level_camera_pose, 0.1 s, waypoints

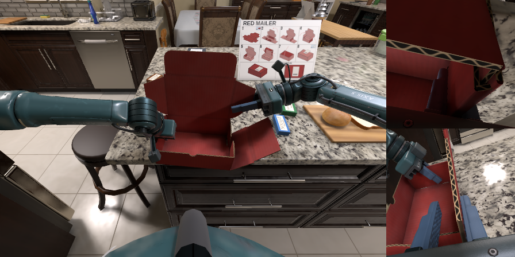R 131 299 424, -94 34 7, 9 4 100, 26. L -103 404 391, 4 86 51, -100 -1 9, 9. Base. Head 0 43. Camera 1349, 0 68 73, 100 0 0
R533575356406534507509504600026 L474601348504586551400499509009 B500500500 E500500

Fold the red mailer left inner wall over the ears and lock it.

L474601349503586550400499509009 E500498
